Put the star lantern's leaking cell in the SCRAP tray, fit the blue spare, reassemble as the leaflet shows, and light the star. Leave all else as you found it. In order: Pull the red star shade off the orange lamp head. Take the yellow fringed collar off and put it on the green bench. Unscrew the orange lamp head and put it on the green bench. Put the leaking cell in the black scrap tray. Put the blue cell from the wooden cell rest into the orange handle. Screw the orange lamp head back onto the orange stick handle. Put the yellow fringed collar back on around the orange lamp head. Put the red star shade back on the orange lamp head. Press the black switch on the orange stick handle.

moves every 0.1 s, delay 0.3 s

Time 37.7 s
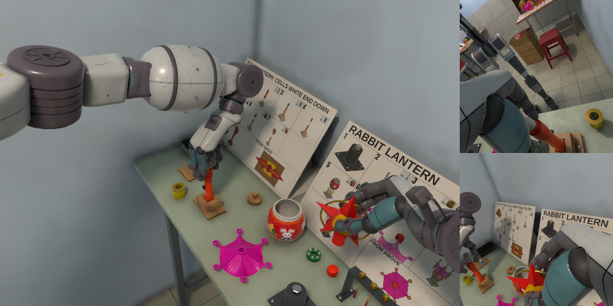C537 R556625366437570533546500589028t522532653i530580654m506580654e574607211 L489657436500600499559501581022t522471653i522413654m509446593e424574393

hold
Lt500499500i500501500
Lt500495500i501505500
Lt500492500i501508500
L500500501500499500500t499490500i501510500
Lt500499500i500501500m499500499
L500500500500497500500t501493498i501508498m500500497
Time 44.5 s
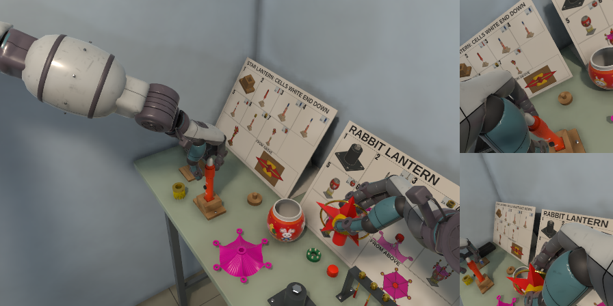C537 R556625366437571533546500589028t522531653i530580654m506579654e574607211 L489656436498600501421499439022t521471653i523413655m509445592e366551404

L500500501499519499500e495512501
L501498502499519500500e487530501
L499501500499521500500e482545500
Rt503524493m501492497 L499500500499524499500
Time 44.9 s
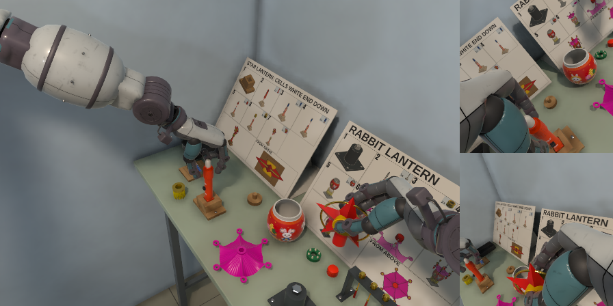C537 R556625366437570533546500589028t522531653i530580654m506579654e574607211 L489656436500600501405500468022t521471653i523413655m509445592e368544404

L499499501500526499500
L500500500500527499500
L501501500499531500500
L501501501499536500500e527524499
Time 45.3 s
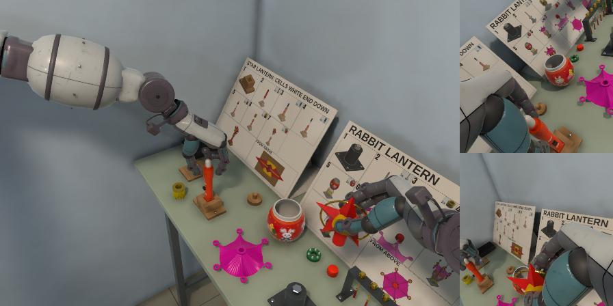C537 R556625366437571533546500589028t522531653i530580654m507579654e574607211 L489656436500600500400500498022t521471653i523413655m509445592e363559404

L501500501500541500500
L501500501500546500500
L501501500500549501500e561510497
L501501500500550502500
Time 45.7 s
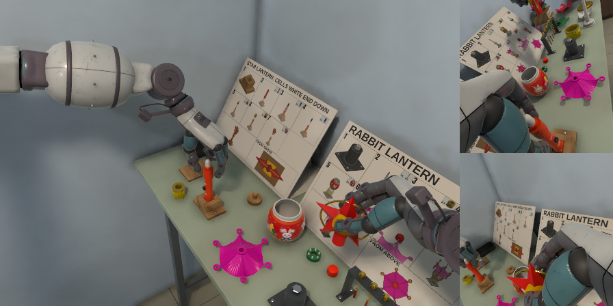C537 R556625366437571533546500589028t522532653i530580654m507580654e574607211 L489656436501600500410501543022t521471653i523413655m509445592e368571403

L502499501500550502500e572498491
L501500500500551502500
L501500500501551502500
L501499500502550502500e560493483
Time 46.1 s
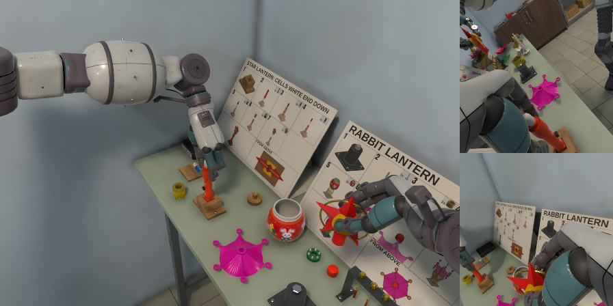C537 R556625366437571533546500589028t522532653i530580654m507580654e574607211 L489656436503600499466501594022t521471653i523413655m509445592e396576401

L500499501502547503500
L500498501502540503500
L500500500502530503500
L499500501502516502500
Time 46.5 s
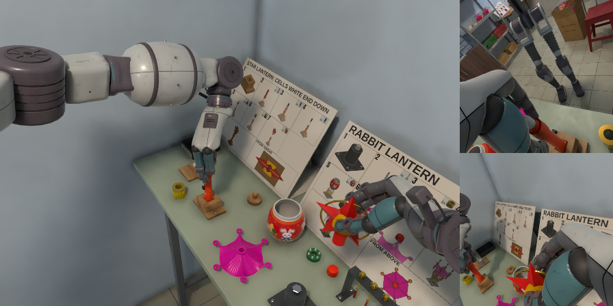C537 R556624366437570533546500589028t522532653i530580654m507580654e574606211 L489656436503600499535500594022t521471653i523413655m509445592e418574395

hold
L499500502
hold
hold
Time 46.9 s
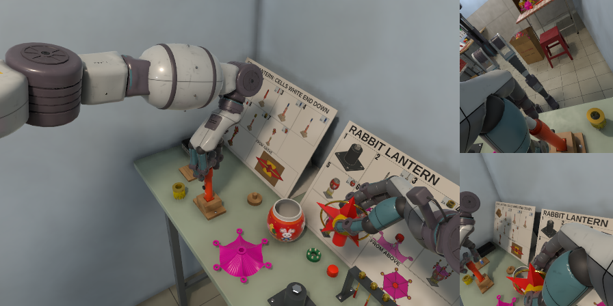C537 R556625366437570533546500589028t522532653i530580654m507580654e574607211 L489656436501600499559500580022t521471653i523413655m509445592e423573393

Lt500498500i500503500
Lt500495500i500506500
L499500500500499500500t500491500i501509500
Lt500490500i501505500
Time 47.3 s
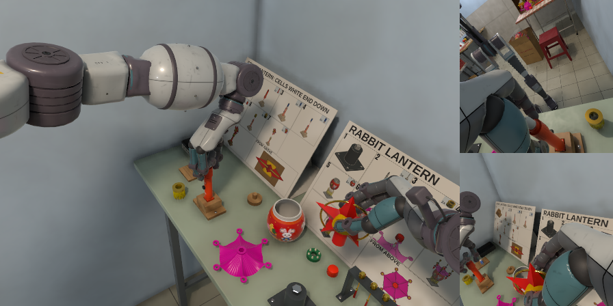C537 R556625366437570533546500589028t522532653i530580654m507580654e574607211 L489656436501600500559500581022t521471653i523413655m509445592e423573393

L500500500500499500500t500497500i501505500
L500500500500497500500i500505498
L500500500500488501500t501491497i502515496m500500497e497500502
L500500501500477501500t502480494i503520493m500501496
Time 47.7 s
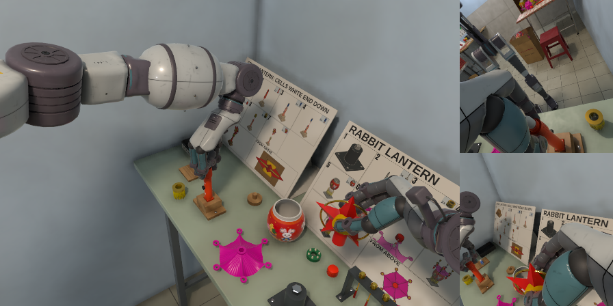C537 R556625366437570533546500589028t522532653i530580654m507580654e574607211 L489656436501600500558500581011t521463653i523419655m509445592e423573393

L500500501500465500500t503478493i504521493m500500496
L499500501500457499500t503477493i503521493m500500496e461504513
L498499501500452499500i503521493m500500496
L498499500500451499500m500500496e441501515
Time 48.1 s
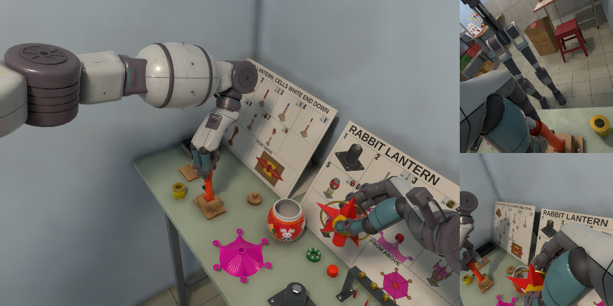C537 R556625366437570533546500589028t522532653i530580654m507580654e574607211 L489656436499600500539500592009t521464653i524423654m509446589e422574394

L499500499500451499500t504478493m500500496
L500499500500452499500e434499510
L500501499500452498500m500500496
Ri499485496m500493498 L499499500500451498500e434493506
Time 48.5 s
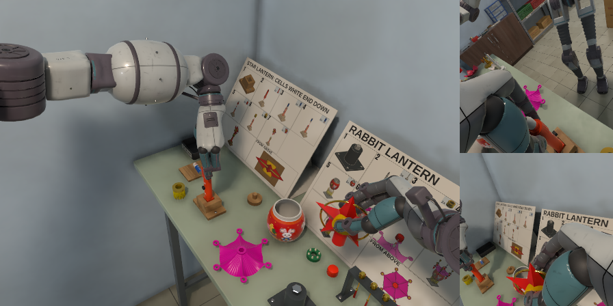C537 R556625366437570533546500589028t522532653i530580654m507580654e574607211 L489656436499600501473499596009t520463653i524423654m509445584e404575399

L498499500500451498500
L499500499501453498500m500499499e451476502
L500500499501459498500
L500500499501466498500e479468501
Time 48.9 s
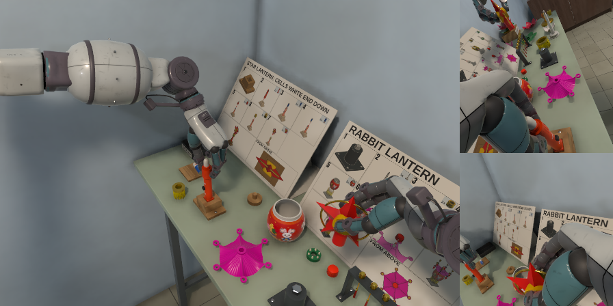C537 R556625366437570533546500589028t522532653i530580655m507580654e574607211 L489656436498600500418498557009t521463653i524423654m509445580e379574403

L500501499501470499500
L500500499501473499500
L500501499501476499500
L499501500500479500500
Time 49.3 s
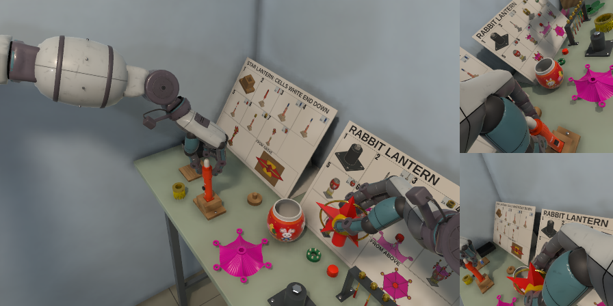C537 R556625366437570533546500589028t522532653i529580655m507580655e574607211 L489656436499600500400499500009t521463653i524423654m509444579e364559404

L499501500500480500500e504482500
L500501500501479500500
L500501499501478501500
L500500499501476501500
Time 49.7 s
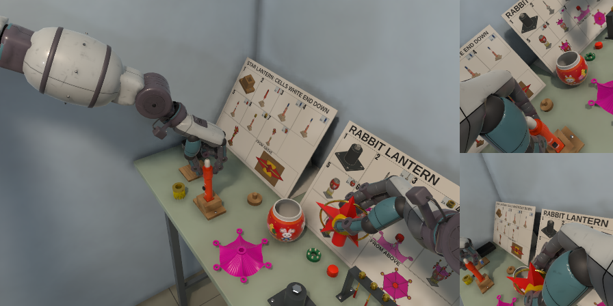C537 R556625366437570533546500589028t522532653i529580655m507580655e574607211 L489656437500600500404500472009t521463653i524423654m509444579e366549404

L500501500501475501500
L500501500501472500500
L500500500501464501500e510515501
L500500500501456501500
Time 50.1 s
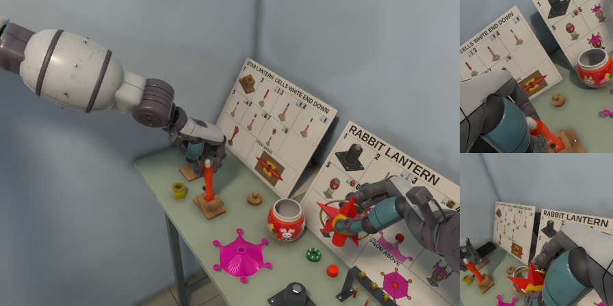C537 R556625366437570533546500589028t522532653i529580655m507580655e574607211 L489656436500600500418500443009t521463653i523423654m509444579e366548404

L502500500501452501500t505478493e533511501
L501501500501452502500
L501500499501452502500e546509499
L501501499501452502500
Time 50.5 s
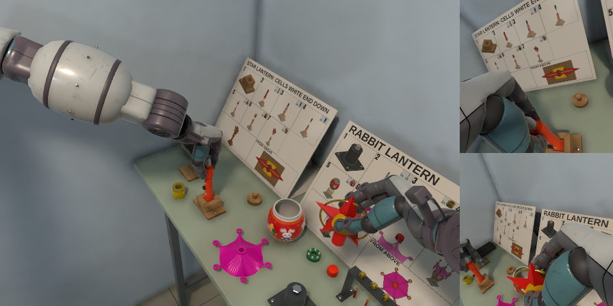C537 R555625366437571533546500589028t522532653i529580655m507580655e574607211 L488656436501600499459500409009t521463653i524423654m509444579e369554404

L501500500501451502500e549513496
L501501499500451503500
Rt501523494i500484495m500492497 L501499499500452503500e547517492
L501500499500455503500
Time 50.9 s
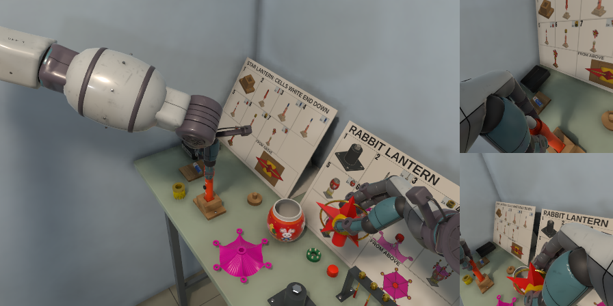C537 R556625366437571533546500589028t522532653i529580655m507580655e574607211 L489656437502600500535499406009t522463653i523423654m509444579e389561403

L501500500500461502500
L500500499500471502500e525512493
L499495499500484502500
L500491499
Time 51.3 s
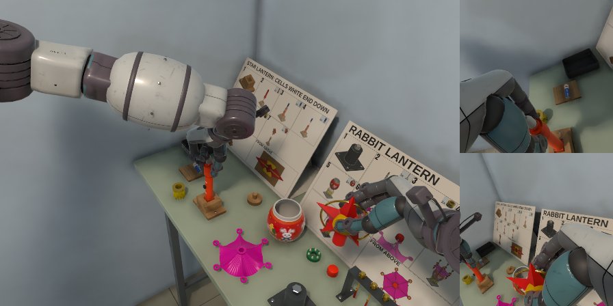C537 R556625366437571533546500589028t522532653i530580655m506580655e574607211 L489656437501600500584499445009t522463653i523423654m509444579e404568400

L500490500t503479493i503521493
L500492500t502486496i502514496m500500499
L500496500t502491498i501509498
hold
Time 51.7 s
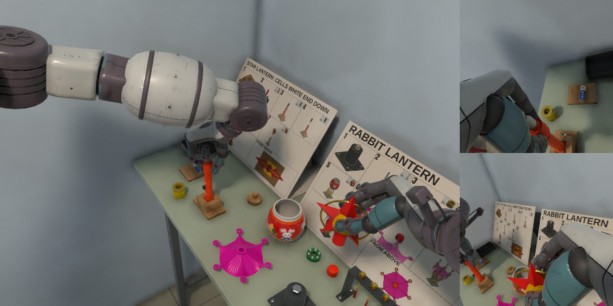C537 R556625366437570533546500589028t522532653i530580655m506580655e574607211 L489653437500600500591500458009t522463653i523422654m509444579e407568400

hold
Lt501491498
hold
L500500499
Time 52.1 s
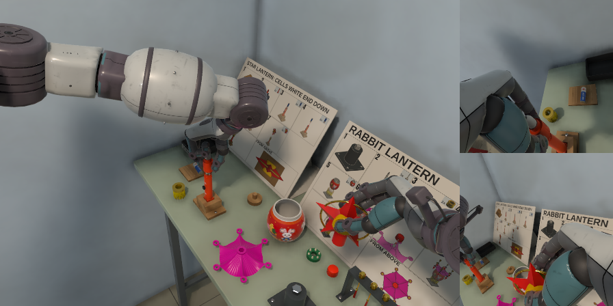C537 R556625366437570533546500589028t522532653i530580655m506580655e574607211 L489652437499600500590501457010t523464653i523422655m509444578e407567400

hold
hold
hold
L500490500
L501481502500502499500
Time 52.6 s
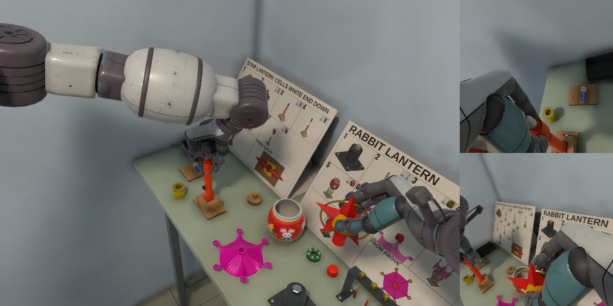C537 R556625366437570533546500589028t522532653i530580655m506580655e574607211 L489652436499600500590501457010t523464653i523422655m509444578e407567400

L505482509500508499500
L508494515499514500500e501489500
L510502518499518501500t500489497i501511497e503491500
L512502521500520500500t500487496i502513496m500500501e500493500
L512504521500520499500t501484496i502515495e498496500
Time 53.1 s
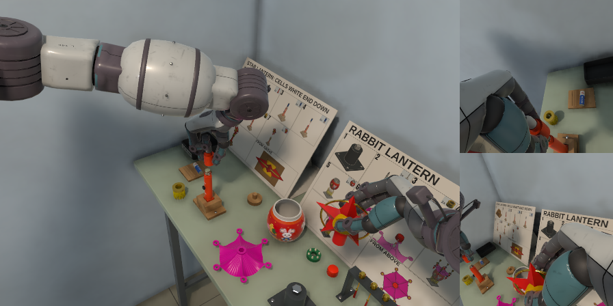C537 R556624366437570533546500589028t522532653i530580655m506580655e574607211 L490646438500600500588500453010t523464653i523422655m509444578e406564400

L511505520501520499500t502482495i503518494e497497501
L511507520501520499500t502480494i503520493e497499501
Rt503523494 L511511520501520499500t503478493i504522493e496502501
L512518521500520499500e497506500
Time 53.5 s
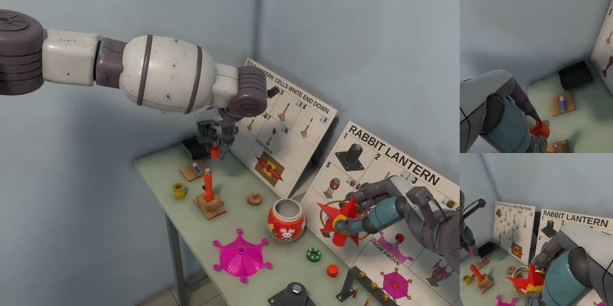C537 R556625366437570533546500589028t522532653i530580655m506580655e574607211 L494647446499600499573500431010t522463653i523422655m509444579e407562400

L511530519500519499500e499513499
L507545513501514499500e503523497
L504552507501507499500e506529495
L501556502e509532493
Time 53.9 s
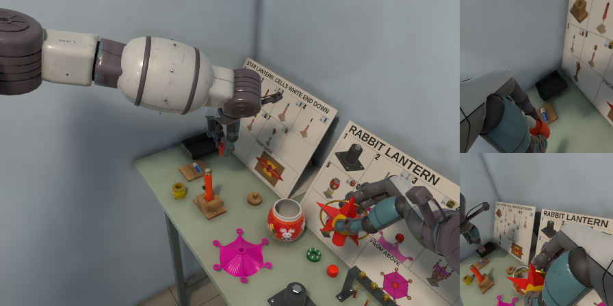C537 R556624366437570533546500589028t522532653i530580655m506580655e574607211 L499651454499600499550500414009t521463653i524423655m509444579e407562400

L500555500e510532491
L500543499e508525492
L501530499e506518493
L499521499501500499500e503513495
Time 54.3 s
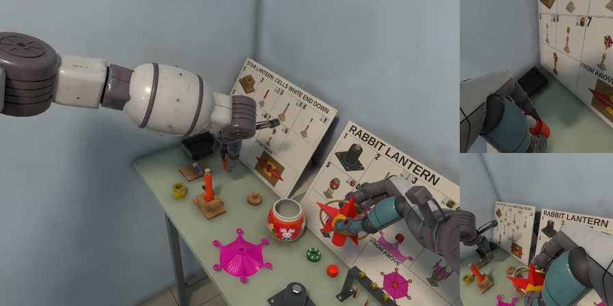C537 R556625366437571533546500589028t522532653i530580655m506580655e574607211 L501674458498600499539500408009t521463652i524423655m509444579e412577397

L499513500t503485496i502515495m500500499e502508497
L500506500t502491498i500509497
hold
Lt502489497i501510497
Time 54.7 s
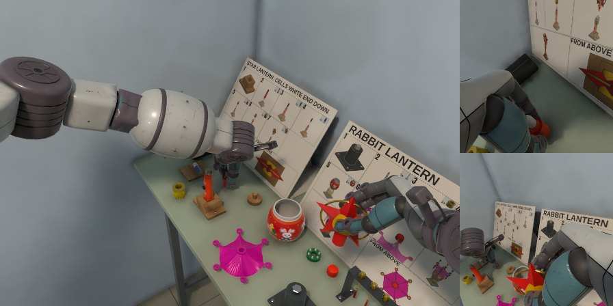C537 R556625366437571533546500589028t522532653i530580655m506580655e574607211 L501686458499600499539500408009t521463652i524423655m509444579e414582395

Lt502487497i502513497
L500500500t502485496i502515496
hold
hold
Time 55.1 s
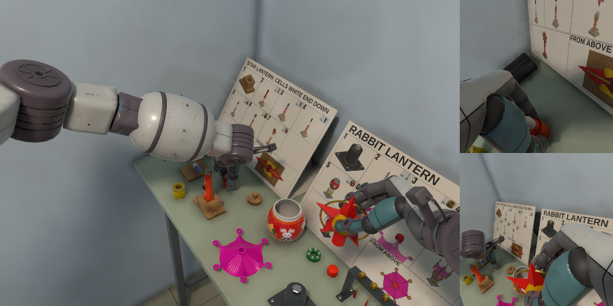C537 R556625366437570533546500589028t522532653i530580655m506580655e574607211 L501686458500600500539500408010t522464653i523422655m509444578e414582395

hold
L500500500
hold
hold
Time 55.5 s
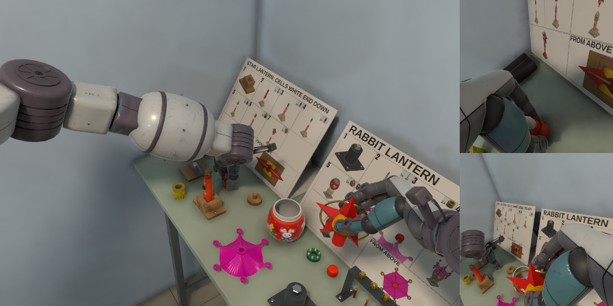C537 R556625366437570533546500589028t522532653i530580655m506580655e574607211 L501686458500600500539500408010t522464653i523422655m509444578e414582395

hold
hold
L500502500t501493498i501507498
L500503500t500501500i500500501
Li500499500
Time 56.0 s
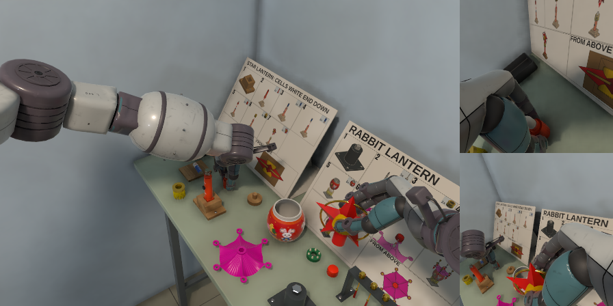C537 R556625366437570533546500589028t522532653i530580655m506580655e574607211 L501686458500600500539500408010t522464653i523422655m509444578e414582395

L500502500500499500500
Lt500501500i500499499
Li500499500
L500500500500499500500t500505500i499494500m500500502
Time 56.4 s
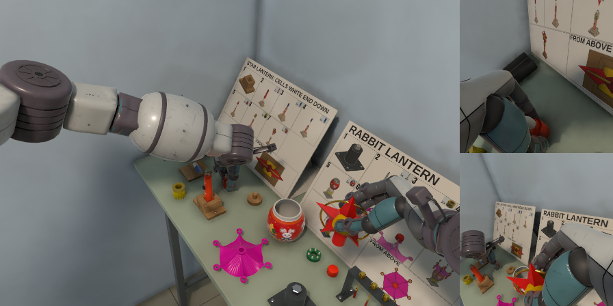C537 R556625366437570533546500589028t522532653i530580655m506580655e574607211 L501687458500600500539500408012t522465653i523421655m509444578e414583395

L500499500t500510500i498489500m500501507
L500494500500500500500i499490499m500502509
L500486500500501500500t500504501i499495500m500501509
L500481500500502500500i500499500m499500507
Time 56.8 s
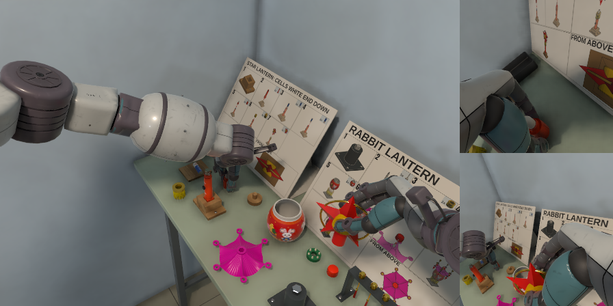C537 R556625366437570533546500589028t522532653i530580655m506580655e574607211 L501687458500600500540500409021t521471653i522414655m509445581e414583394

L500479500t500499500m499499505
L499472499500501499500e488481508
L498462500500502495500e478474511
L495453497502506487500m500500501e452470516
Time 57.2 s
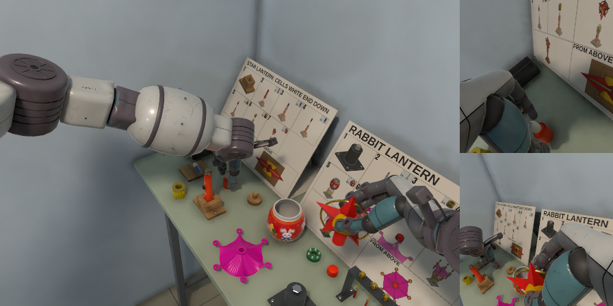C537 R556625366437570533546500589028t522532653i530580655m506580655e574607211 L501681458500600500539500408027t521475654i522409655m509446591e412580396

L491450493504510478500e427472517
L483455487504513473500e411481513
L478462482504514470500e405492505
L472473476504514469500
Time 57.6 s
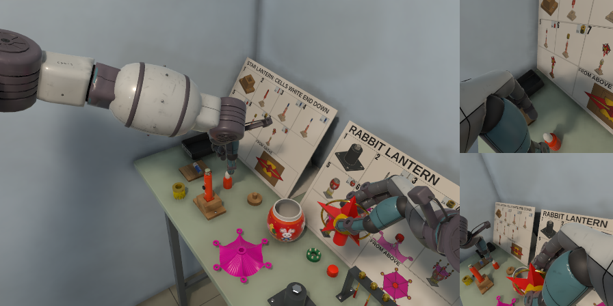C537 R556625366437570533546500589028t522532653i530580655m506580655e574607211 L500662457516599504531498405026t521474653i522409655m508446593e394568402

L467487469504514470500
L464496466504514471500
L465499467504513473500e419531473
L473506476502509480500e445527477
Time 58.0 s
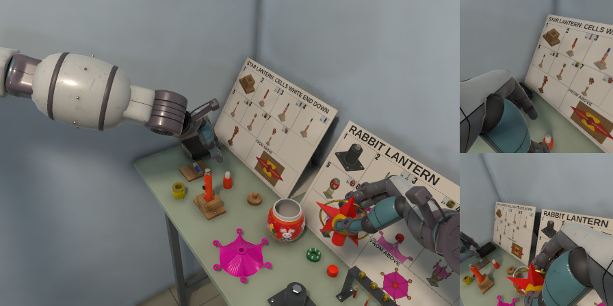C537 R556625366437570533546500589028t522532653i530580655m506580655e574607211 L493650449550586503513496401026t521474653i522409655m508446593e365566403

L485511486501506488500e470521485
L495510494500503494500e488513492
L500506498
hold
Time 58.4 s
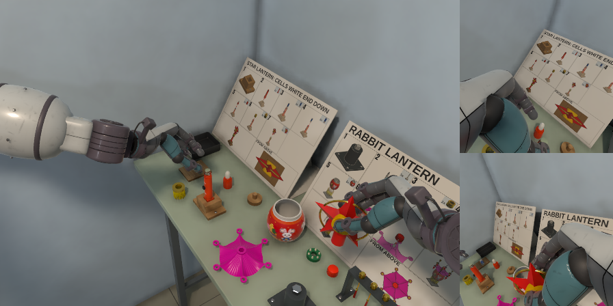C537 R555624366437570533546500589028t522532653i530580655m506580655e574607211 L481650437574567498498500400026t521474653i522409655m508446593e334577394

hold
hold
hold
L506507501t500497500i500503500
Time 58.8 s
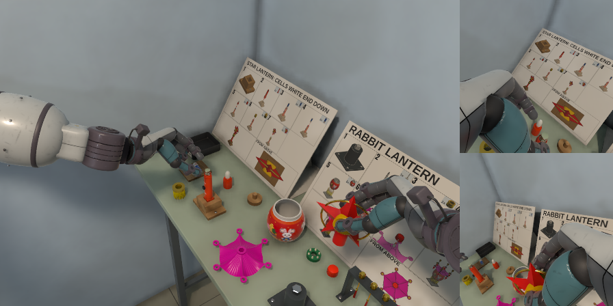C537 R556625366437570533546500589028t522532653i530580655m506580655e574607211 L481652437576565497496500400026t521474653i522409655m508446593e331580392

L511513501t500495500i500504500
L514516501i500504500
L513512501501500499500t500496500i501505500
L508507500t500497500
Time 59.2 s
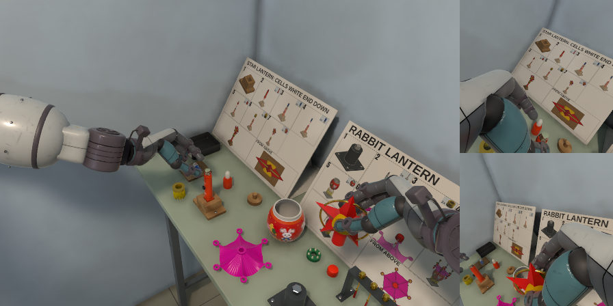C537 R555625366437571533546500589028t522532653i530580655m506580655e574607211 L482653437576565496496500400024t522473653i522411655m508446593e332581392

Lt500497500i501504500
L499499500500499500500t500496500i500504500
Lt500496500i500504500
L500501500500499500500t500496500i500504500
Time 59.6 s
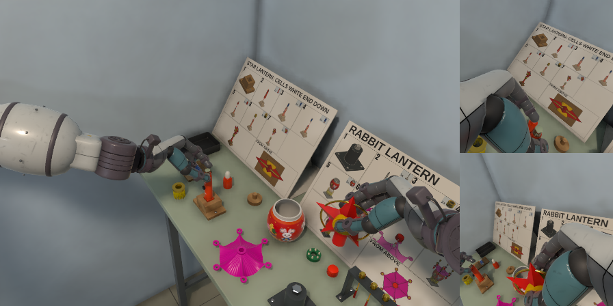C537 R556625366437570533546500589028t522532653i530580655m506580655e574607211 L487657437577564497495500400017t522468653i523416655m508446593e337586393

L501500500500499500500t499496500i500504500
Lt499496500i500504500
L500500500500499500500t500496500i501504500
Lt500496500i500505500
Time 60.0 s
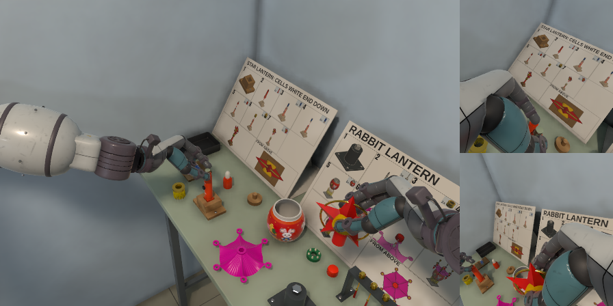C537 R556625366437570533546500589028t522532653i530580655m506580655e574607211 L486657437577564498497500400010t522463653i523421655m508446593e337586393

Lt500496500i500504500
Lt500501500i500505500
L500500500t500498499i500503499
Lt501493498i501506498m500500497
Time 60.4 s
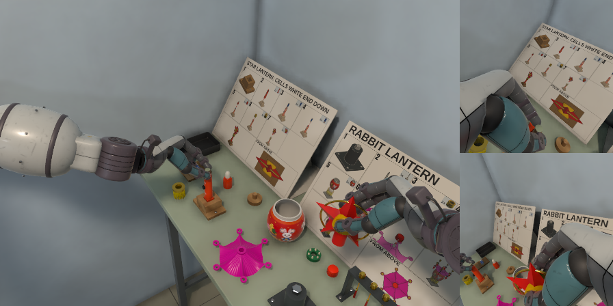C537 R556625366437570533546500589028t522532653i530580655m506580655e574607211 L486657437577564498498500400002t521458653i524426655m508446593e337586393

L500498500t501487497i501509497m500501496
L500495500t501488497i502509497m500500496
L500489500t501488497i502511497m500500496e499490503
L500485500m500500496
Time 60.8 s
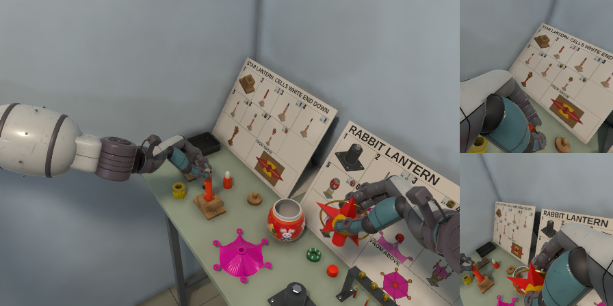C537 R556625366437570533546500589028t522532653i530580655m506580655e574607211 L486657437577564498498500400001t522458653i524428655m508446591e337586393

L500480500m500500496
L500477501500501501500m500500496
L500475506501502503500
L500478513503503508500m500500496e506470508
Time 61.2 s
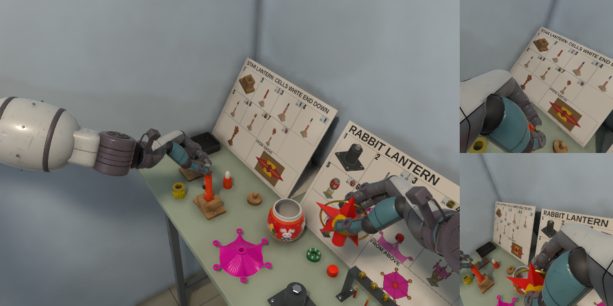C537 R556625366437570533546500589028t522532653i530580655m506580655e574607211 L486653437577564499498500400000t521457653i525428655m508446586e337583394

L500491526506507516500e518462513
L501504539509510523500e531456516
L500514546510512527500m500499498e541456517
L500513548510512528500e547457515
